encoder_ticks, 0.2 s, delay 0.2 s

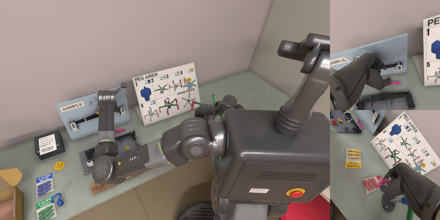R joints 34 1 -54 100 21 -78 10, 397 129 917, 7 1 -100, 62 78 5, 4, tips 15 35 123, 15 62 125, 6 45 62, -10 43 56, -22 42 50. L joints -10 56 31 99 48 -71 41, 402 591 989, 22 -22 -95, -70 -71 0, 17, tips 15 -25 124, 15 -69 125, 6 -44 74, -10 -40 66, -21 -39 60. Torso joints 370. Base. Camera -364 306 1709, 73 2 -68, 4 -100 1
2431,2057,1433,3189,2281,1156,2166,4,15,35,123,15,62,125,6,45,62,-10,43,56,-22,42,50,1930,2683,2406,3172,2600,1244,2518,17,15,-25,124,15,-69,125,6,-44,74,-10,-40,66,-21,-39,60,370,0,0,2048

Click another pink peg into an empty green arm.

2434,2057,1435,3191,2286,1147,2166,6,15,33,123,15,65,125,6,45,62,-11,43,56,-21,41,51,1811,2530,2483,3262,2545,1369,2458,17,15,-25,124,15,-69,125,6,-44,74,-10,-40,66,-21,-39,60,370,0,0,2048
